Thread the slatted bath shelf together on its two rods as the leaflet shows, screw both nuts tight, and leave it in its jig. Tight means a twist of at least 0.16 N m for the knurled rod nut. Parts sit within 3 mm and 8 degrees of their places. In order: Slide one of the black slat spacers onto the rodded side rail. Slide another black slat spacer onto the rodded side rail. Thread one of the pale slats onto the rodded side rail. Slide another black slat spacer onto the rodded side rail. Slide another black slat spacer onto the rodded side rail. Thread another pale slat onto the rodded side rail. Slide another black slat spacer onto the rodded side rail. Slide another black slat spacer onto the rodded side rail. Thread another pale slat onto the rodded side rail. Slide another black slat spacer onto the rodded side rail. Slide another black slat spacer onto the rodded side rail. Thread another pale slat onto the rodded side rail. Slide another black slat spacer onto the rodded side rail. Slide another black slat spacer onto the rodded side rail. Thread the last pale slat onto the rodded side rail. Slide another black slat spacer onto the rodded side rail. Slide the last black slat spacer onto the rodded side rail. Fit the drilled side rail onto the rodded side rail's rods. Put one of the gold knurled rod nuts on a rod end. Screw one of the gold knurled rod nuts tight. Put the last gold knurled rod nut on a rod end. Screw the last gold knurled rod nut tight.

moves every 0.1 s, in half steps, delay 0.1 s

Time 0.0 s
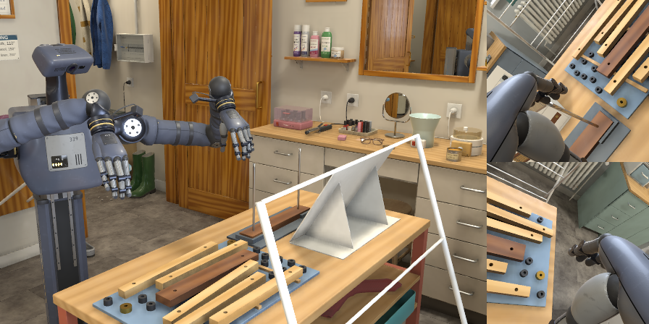C515 R422598560500600500549500413096t515488623i521606624m504606625r487607622l472604602e333573571 L490599653500600500451500587096t515512623i521394624m504394625r487393622l472396602e474603734

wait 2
R502500504501500498500
R508502507506500494500
R512504512508500491500e494496499
R516506516513502486500e494494499
R520504521516502484500e494496499
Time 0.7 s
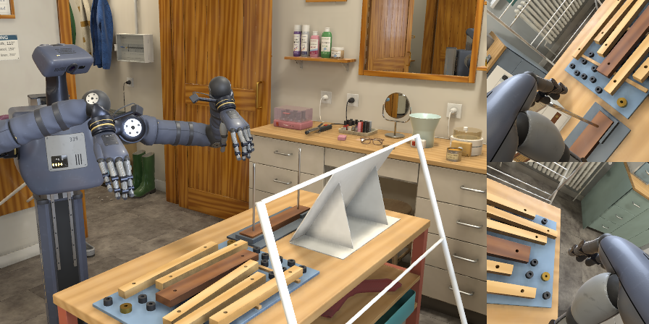C515 R424598562505600504549501413096t515488623i521606624m504606625r487607622l472604602e332573571 L491599653500600500451500587096t515512623i521394624m504394625r487393622l472396602e474603734

R524506526521502480500e490498497
R529506531526504476500e490494497
R530504536530506473500e490496497
R531500541535508472500e486496496
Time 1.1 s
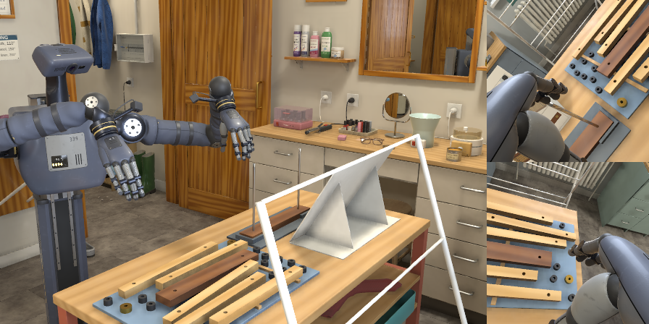C515 R430600569520596520548509413096t515488623i521606624m504606625r487607622l472604602e330572570 L491599653500600500451500587096t515512623i521394624m504394625r487393622l472396602e474603734

R533496547543510470500e484496495
R532492549549512468500e484496495
R532486549554516467500e482498494
R530478548560518468500e484496495
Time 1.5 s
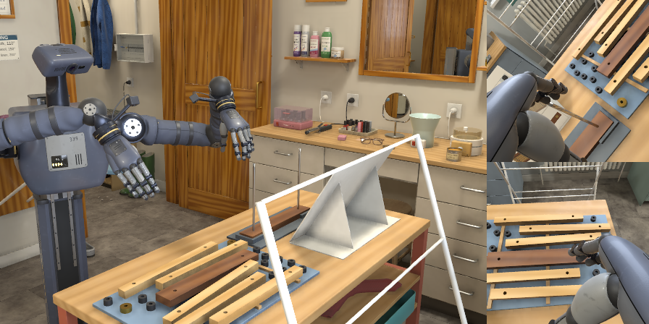C515 R438598580543578546545526414096t515488623i521606624m504606625r487607622l472604602e327571570 L491600653500600500451500587096t515512623i521394624m504394625r487393622l472396602e474603734

R528472547569522469500e480494495
R525464540576524468500e480494495
R521454531580528470500e477492496
R518446520586530471500e477494496
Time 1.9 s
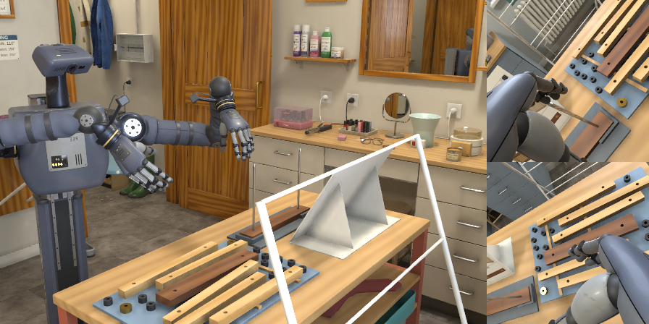C515 R445590590566535567541558430096t515488623i521606624m504606625r487607622l472604602e323570569 L491599653500600500451500587096t515512623i521394624m504394625r487393622l472396602e474603734

R516442509591530472500e480498495
R512440495593530471500e481496496
R505434480593530471500e479494497
R496432467593530471500e474494497
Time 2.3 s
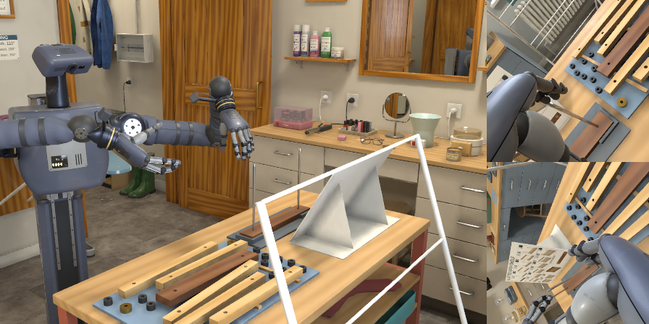C515 R449575590581477553544584469096t515488623i521606624m504606625r487607622l472604602e319569568 L491599653500600500451500587096t515512623i521394624m504394625r487393622l472396602e474603734

R488432454593530468500e476494498
R478434439592532466500e474496497
R464436423590536465500e469490498
R446442410590538465500e460490497
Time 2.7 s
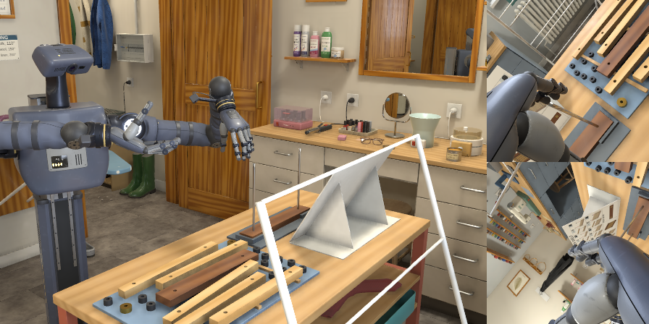C515 R446559577578437503562577515096t515488623i521606624m504606625r487607622l472604602e313567568 L491599653500600500451500587096t515512623i521394624m504394625r487393622l472396602e474603734

R428454398588542464500e457490498
R409470389587546465500
R391486385587550465500
R375508388586554467500e440490504
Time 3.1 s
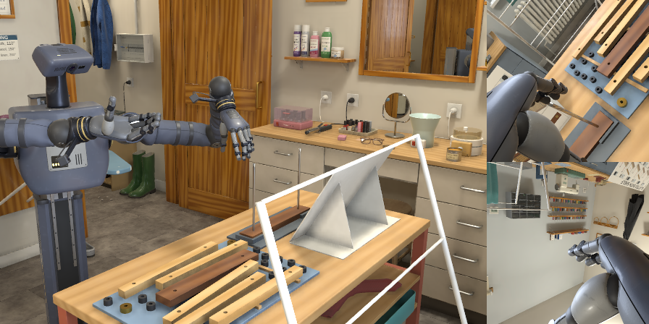C515 R428550553551439439586542531096t515488623i521606624m504606625r487607622l472604602e302565567 L491599653500600500451500587096t515512623i521394624m504394625r487393622l472396602e474603734

R362528399586556467500e438486508
R353544414585558466500e437488509
R345556433582560467500e436494511
R341564451580560466500e433500512
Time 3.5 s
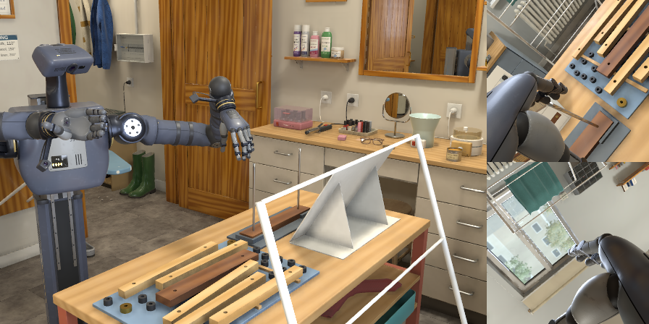C515 R397559531507485401600505506096t515488623i521606624m504606625r487607622l472604602e288563569 L491599653500600500451500587096t515512623i521394624m504394625r487393622l472396602e474603734

R343564471579560460500e432504514
R347564489575560455500e433510516
R356558504570562451500e433512519
R368548516565562448500e437514521
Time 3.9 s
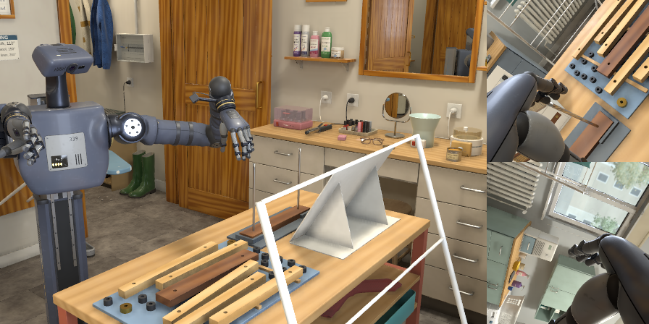C515 R362576526470543415591485461096t515488623i521606624m504606625r487607622l472604602e273565573 L491600653500600500451500587096t515512623i521394624m504394625r487393622l472396602e474603734

R385538523559560446500e439516522
R402530526551556449500
R418520526542554452500
R429516526534550457500
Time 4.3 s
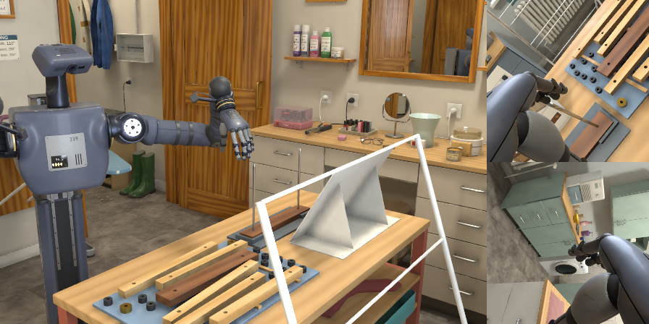C515 R338585533467583455558480421096t515488623i521606624m504606625r487607622l472604602e261569577 L490599653500600500451500587096t515512623i521394624m504394625r487393622l472396602e474603734

R439510525529544462500 L500500500
R447506523527540465500
R454504519523538469500
R461504519520534474500
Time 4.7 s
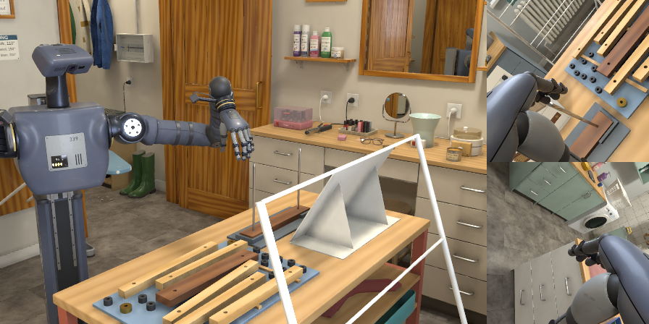C515 R326588539483597483525488404096t515488623i521606624m504606625r487607622l472604602e253573581 L490599653500600500451500587096t515512623i521394624m504394625r487393622l472396602e474603734

R467502518518528478500
R473502514515522483500
R480500511510518487500
R486500508508514491500
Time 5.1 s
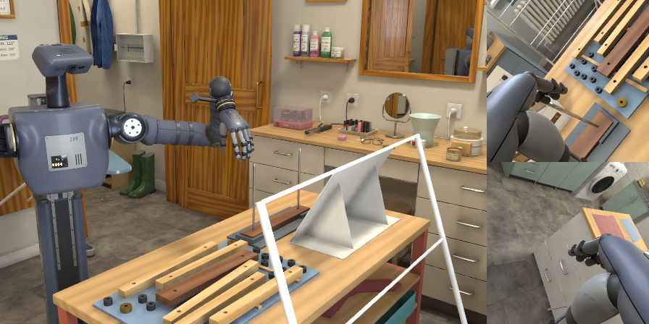C515 R320589543496600497504497400096t515488623i521606624m504606625r487607622l472604602e249575584 L490599653500600500451500587096t515512623i521394624m504394625r487393622l472396602e474603734

R490500506506508494500
R494500503502504497500
hold
hold
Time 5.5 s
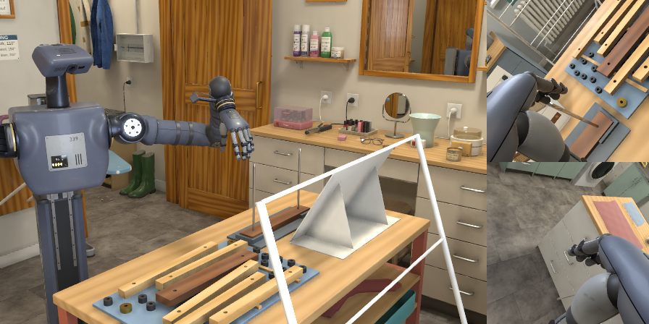C515 R319589544500600500498500400096t515488623i521606624m504606625r487607622l472604602e248576585 L490599653500600500451500587096t515512623i521394624m504394625r487393622l472396602e474603734

hold
B500500501
B500500505
B500500510
B500500517
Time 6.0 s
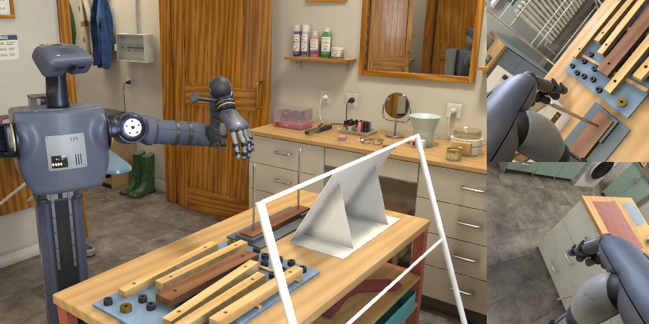C515 R320589544500600500499500400096t515488623i521606624m504606625r487607622l472604602e249576584 L491599654500600500450500587096t515512623i521394624m504394625r487393622l472396602e474603736

B500500523
R503500502 L501500503 B500500529
B500500534
B500500539
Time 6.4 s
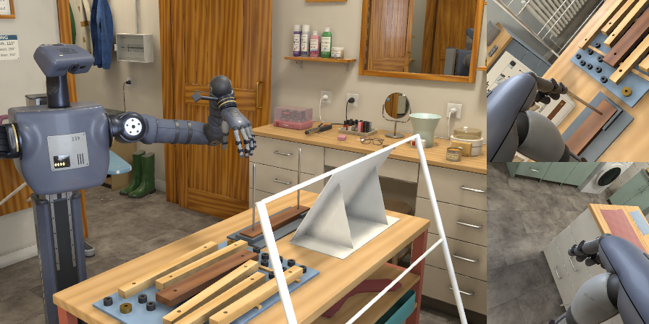C515 R330589543500600500507500400096t515488623i521606624m504606625r487607622l472604602e258576577 L493599665500600500444500583096t515512623i521394624m504394625r487393622l472396602e469603747

R501500498 B500500544
B500500549
B500500554
L501500503 B500500559
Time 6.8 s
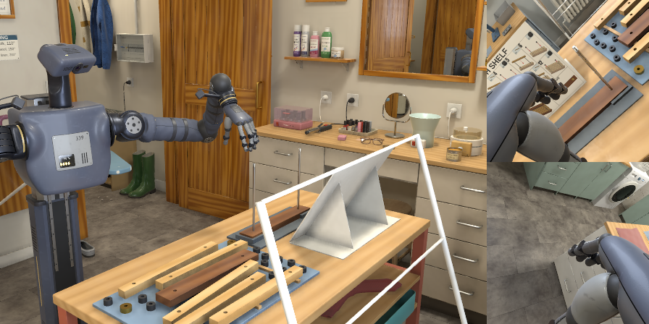C515 R350589543500600500520500402096t515488623i521606624m504606625r487607622l472604602e275576566 L495599686500600500433500575096t515512623i521394624m504394625r487393622l472396602e460603764

R501498503 B500500563
B500500567
B500500570
R500500500 B500500574
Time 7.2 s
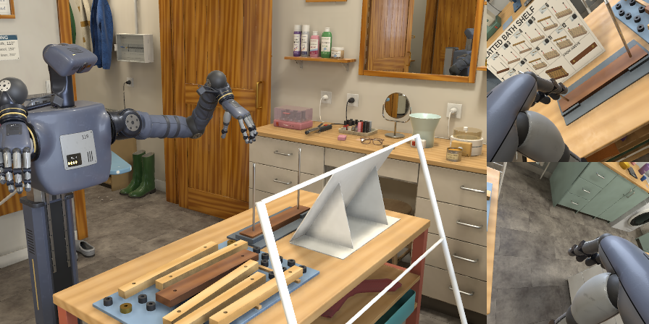C515 R378589547500600500538500408096t515488623i521606624m504606625r487607622l472604602e300576555 L493599715500600500420500561096t515512623i521394624m504394625r487393622l472396602e443604785

B500500577
L499500502 B500500580
B500500582
B500500584
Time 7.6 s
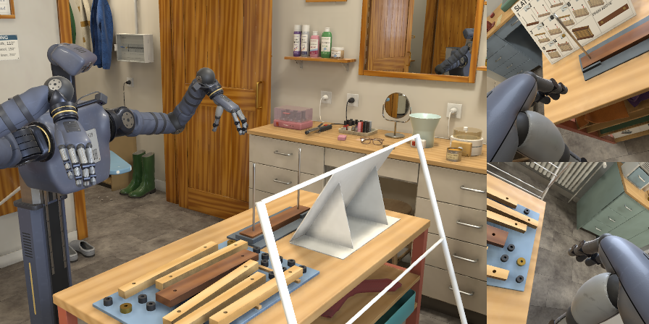C515 R410589559500600500558500419096t515488623i521606624m504606625r487607622l472604602e333576549 L483599749500600500409500541096t515512623i521394624m504394625r487393622l472396602e418604806

B500500586
R500500500 B500500587
B500500588
B500500588
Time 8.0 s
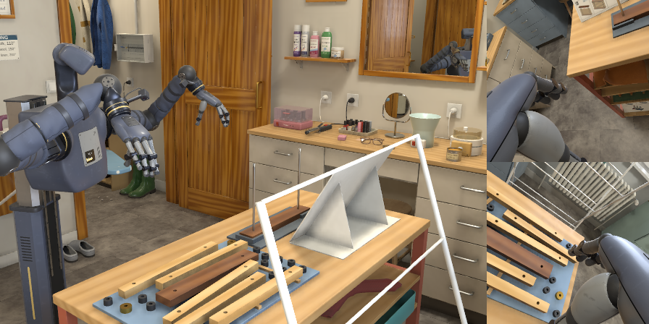C515 R440589580500600500577500436096t515488623i521606624m504606625r487607622l472604602e369576551 L463599782500600500401500516096t515512623i521394624m504394625r487393622l472396602e386604822

B500500588
B500500588
B500500587
B500500586
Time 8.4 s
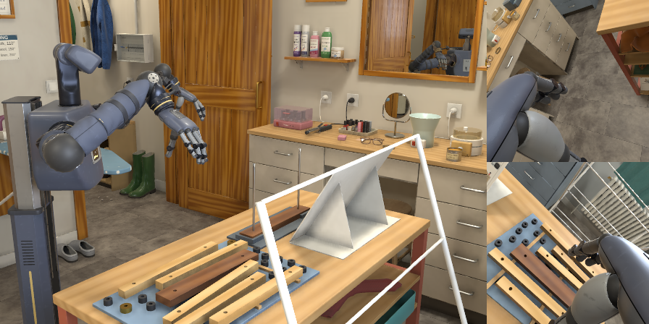C515 R465589609500600500591500458096t515488623i521606624m504606625r487607622l472604602e403576563 L435599810500600500400500490096t515512623i521394624m504394625r487393622l472396602e350604828

B500500584
B500500583
B500500580
B500500577
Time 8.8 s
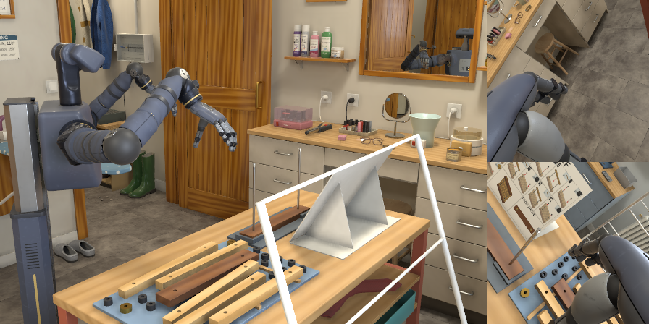C515 R481589642500600500598500482096t515488623i521606624m504606625r487607622l472604602e432576581 L402599829500600500406500466096t515512623i521394624m504394625r487393622l472396602e316604826

B500500573
B500500570
B500500567
B500500563
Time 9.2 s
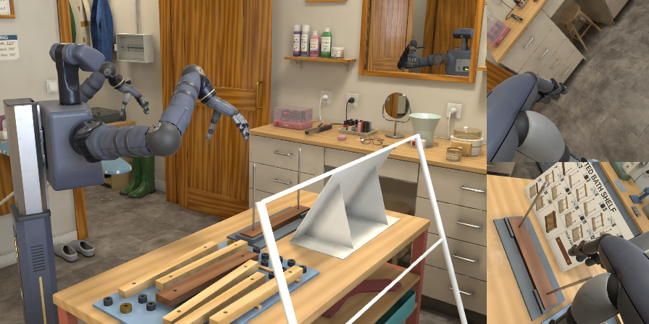C515 R488589673500600500600500503096t515488623i521606624m504606625r487607622l472604602e453576603 L371599839500600500415500447096t515512623i521394624m504394625r487393622l472396602e288604818

B500500558
B500500553
R499500497 L503498499 B500500548
B500500543
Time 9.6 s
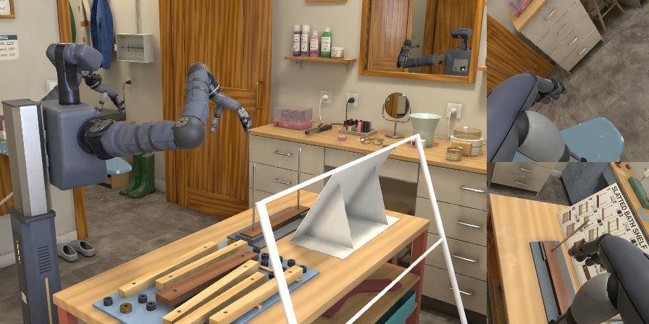C515 R488589698500600500598500520096t515488623i521606624m504606625r487607622l472604602e465576621 L345599842500600500425500433096t515512623i521394624m504394625r487393622l472396602e268604807

B500500538
B500500533
B500500527
R501500498 B500500521
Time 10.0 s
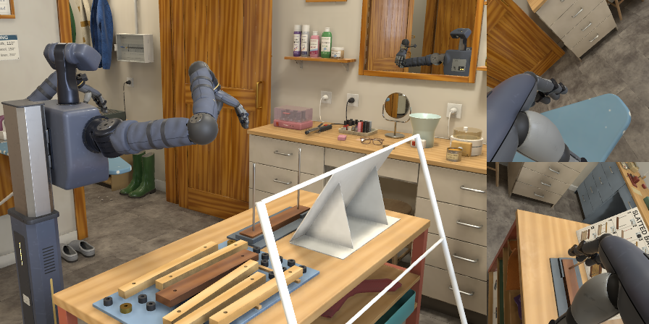C515 R486589713500600500595500530096t515488623i521606624m504606625r487607622l472604602e471576634 L329599841500600500433500426096t515512623i521394624m504394625r487393622l472396602e256603799

L503500499 B500500516
R502500497 B500500510
hold
B501500495
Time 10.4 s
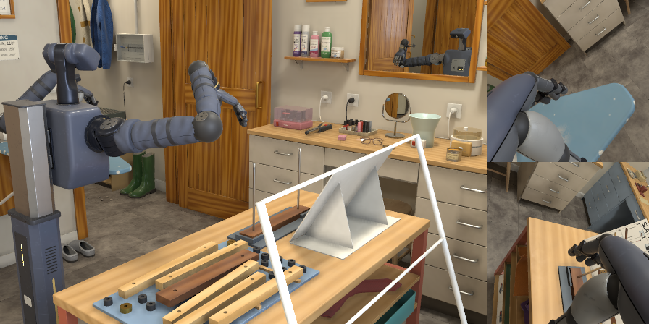C515 R485589719500600500594500534096t515488623i521606624m504606625r487607622l472604602e473576638 L323599841500600500436500423096t515512623i521394624m504394625r487393622l472396602e252603796

B503500486
R500500500 B506500476
R503500499 L504500500 B508500467
B510500457
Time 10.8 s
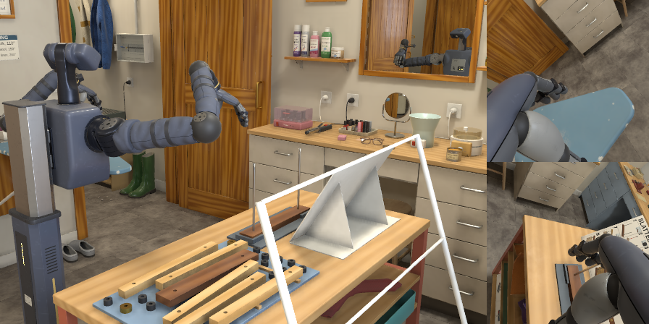C515 R487589713500600500595500530096t515488623i521606624m504606625r487607622l472604602e471576632 L331599842500600500433500426096t515512623i521394624m504394625r487393622l472396602e261603803

L503500499 B511499449
R499500497 L503500499 B513499442
B515499436
R501500498 B517499430
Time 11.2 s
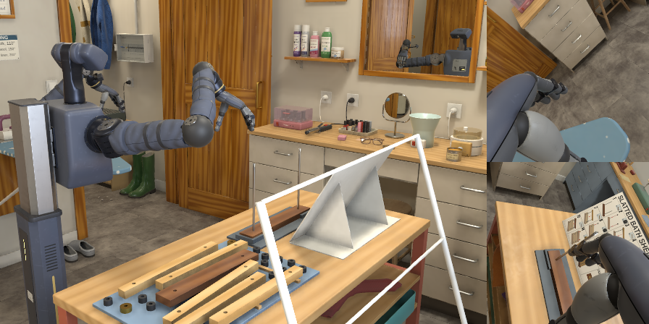C515 R493589694500600500599500515096t515488623i521606624m504606625r487607622l472604602e463576615 L359599846500600500422500438096t515512623i521394624m504394625r487393622l472396602e284603819

R503502499 B518499425
B518499421
L501498498 B519499418
B519498417
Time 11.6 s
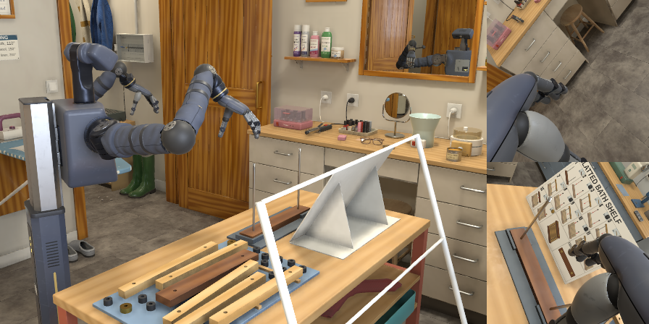C515 R496589665500600500600500492096t515488623i521606624m504606625r487607622l472604602e448576594 L399600844500600500410500457096t515512623i521394624m504394625r487393622l472396602e321602834

R499500497 B520498417
L501500498 B519498418
B519498421
B518499424
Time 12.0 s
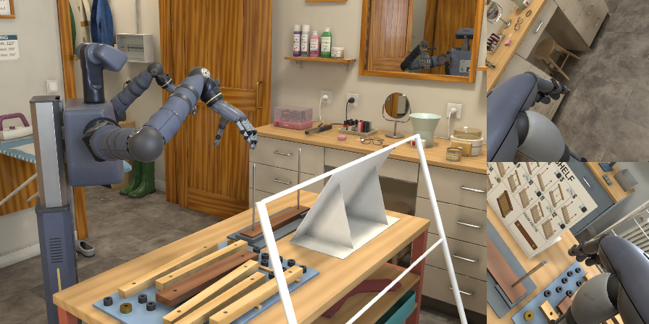C515 R491589634500600500595500468096t515488623i521606624m504606625r487607622l472604602e428576577 L442599830500600500402500480096t515512623i521394624m504394625r487393622l472396602e363602841

B517499429
B515499434
R499498502 B514499439
L497500501 B512499447
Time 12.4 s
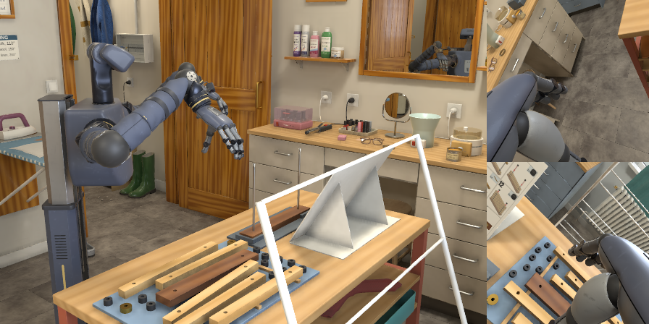C515 R482589609500600500586500449096t515488623i521606624m504606625r487607622l472604602e409576567 L473599812500600500400500500096t515512623i521394624m504394625r487393622l472396602e397602838

B511499455
B509499465
L498500503 B506499474
R501500503 B503500483
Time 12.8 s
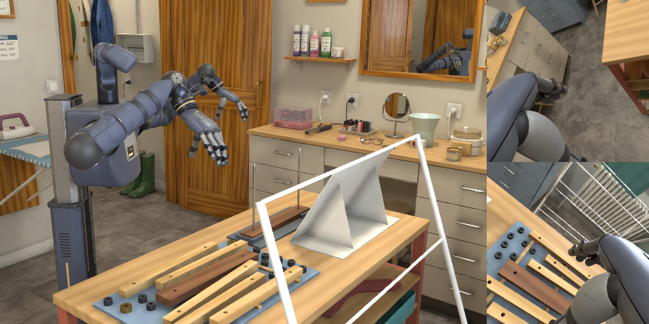C515 R474589595500600500579500439096t515488623i521606624m504606625r487607622l472604602e398576563 L491599797500600500401500513096t515512623i521394624m504394625r487393622l472396602e416603834

R500498504 L495498504 B502500492
L496498502
hold
hold
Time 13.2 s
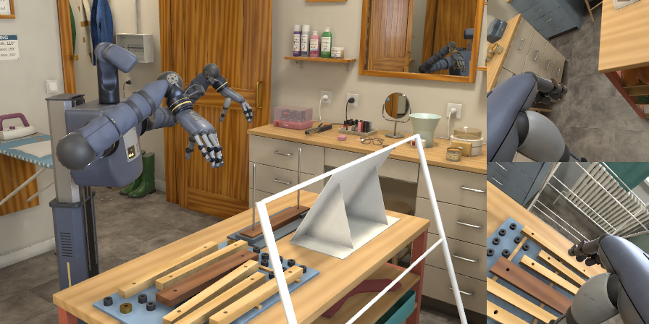C515 R472589593500600500578500437096t515488623i521606624m504606625r487607622l472604602e397576562 L493599795500600500401500515096t515512623i521394624m504394625r487393622l472396602e419603833

hold
hold
Ri499500500m500495500r500499500
Ri497500500m500471496r500482501l500494503
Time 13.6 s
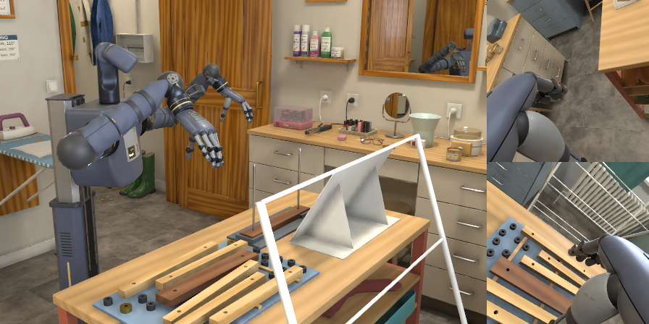C515 R472589593500600500578500437096t515488623i521606624m504606625r487607622l472604602e397576562 L493599795500600500401500515096t515512623i521394624m504394625r487393622l472396602e419603833

Ri496500500m501446477r501452490l503467506
Ri495500500m502447460r502437461l507440489
Rm502468455r502455449l507443460
Rr501481459l503469455
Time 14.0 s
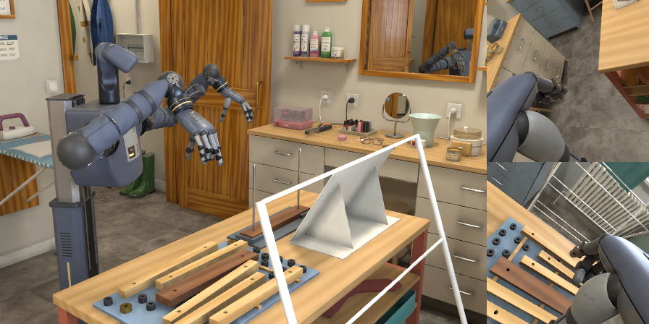C515 R472589593500600500578500437074t515488623i516605624m505549595r489547599l477556602e397576563 L493599795500600500401500515096t515512623i521394624m504394625r487393622l472396602e419603833

Rm500499489r501497483l500495470
Rm500499496r501500496l500501489
Rr501500498l501500496
Rr500501496l501500497
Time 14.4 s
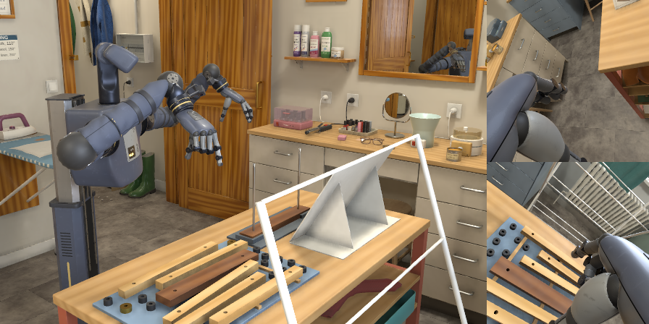C515 R472589593500600500578500437072t515488623i515605624m506544575r490540570l478539562e397576563 L493599795500600500401500515096t515512623i521394624m504394625r487393622l472396602e419603833

hold
Rr500500498
R494506494501502498500t500508502i500486502r500500499
R484514484504508498500t500512502i500483502
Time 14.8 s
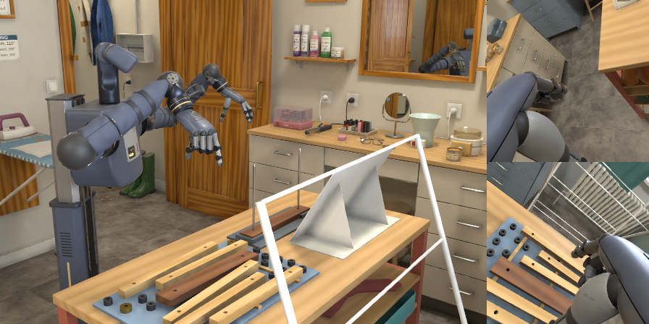C515 R472589593500600500578500437071t515488623i515605624m506543574r490540567l479539559e396576562 L493599795500600500401500515096t515512623i521394624m504394625r487393622l472396602e419603833

R470526471505514496500t500511501i500485501
R457538459506518494500t500511500i500489500
R448548451508522493500t500509500i500489500
R442554445509526492500t500510500i500489500
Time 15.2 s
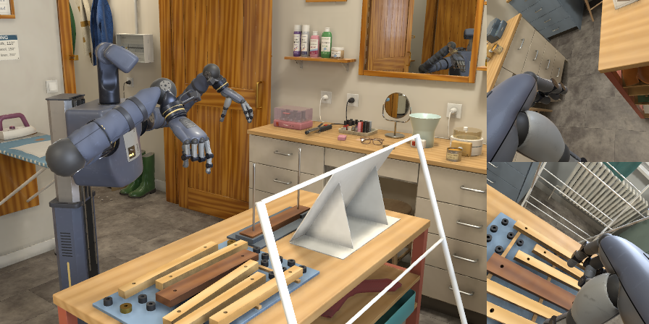C515 R466595587504600503571500429047t515502625i515585626m506543574r490540566l479539559e383583560 L493599795500600500401500515096t515512623i521394624m504394625r487393622l472396602e419603833

R439558441509528489500t500510500i500489500
R437558440509528489500t500509500i500495500
R437558440508528491500t500509500i500494500
R437556440506528490500t500509500e402542529
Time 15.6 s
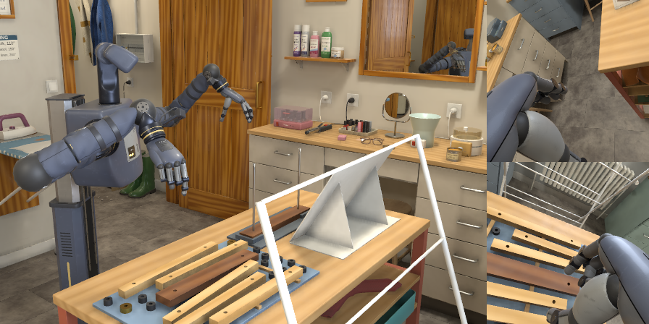C515 R453608574513599509555500416030t515514625i515574626m506543574r490540566l479539559e361592563 L493599795500600500401500515096t515512623i521394624m504394625r487393622l472396602e419603833

R438556443504528489500t500501499i500495499
R438558443505528487500t501512498i502485497m500500498r500500498l500500499
R438558443505528487500t500502499i500498499m500501500r500500499l500500501
R438558443505528487500t501512498i501491498m500500499r500500498l500500499e419532552
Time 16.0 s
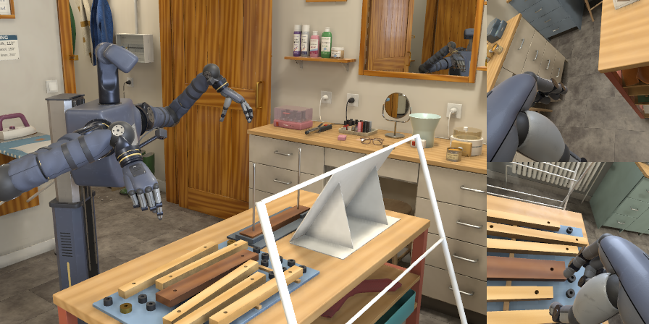C515 R440620562524597509536500407015t516523624i516564624m506543573r490540565l479539559e341600571 L493599795500600500401500515096t515512623i521394624m504394625r487393622l472396602e419603833

R438558443503528488500t499498501i498508502m500500502r500500501l500500501e427534554
R436558442503528488500i499506501m500500501e435532557
R438556443503528488500e442530556
R438558443501528487500
